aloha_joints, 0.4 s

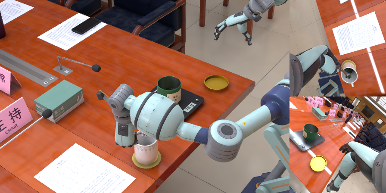R joints 100 40 -89 129 -116 81 -103, 465 -73 966, -1 0 -100, 97 26 -1, 96, tips 15 -21 117, 21 115 119, 4 116 120, -13 115 117. L joints 79 83 -66 75 94 -102 101, 456 582 951, 19 -68 -71, 23 -67 71, 0, tips 16 -41 123, 17 -53 125, 7 -45 63, -10 -44 56. Torso joints 317. Camera -331 1417 2041, 51 -59 -63, -78 -62 -5
[1.376, 1.446, -1.154, 1.317, 1.639, -1.775, 1.759, 0.00, 0.016, -0.041, 0.123, 0.017, -0.053, 0.125, 0.007, -0.045, 0.063, -0.010, -0.044, 0.056, 1.747, 0.702, -1.558, 2.252, -2.016, 1.419, -1.806, 1.00, 0.015, -0.021, 0.117, 0.021, 0.115, 0.119, 0.004, 0.116, 0.120, -0.013, 0.115, 0.117, 0.317]

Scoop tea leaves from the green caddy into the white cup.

[1.425, 1.429, -1.151, 1.585, 1.378, -1.850, 1.901, 0.00, 0.020, -0.059, 0.116, 0.020, -0.034, 0.116, 0.007, -0.045, 0.063, -0.010, -0.044, 0.056, 1.747, 0.703, -1.558, 2.252, -2.016, 1.419, -1.806, 1.00, 0.015, -0.022, 0.118, 0.021, 0.116, 0.119, 0.004, 0.116, 0.120, -0.013, 0.115, 0.117, 0.317]
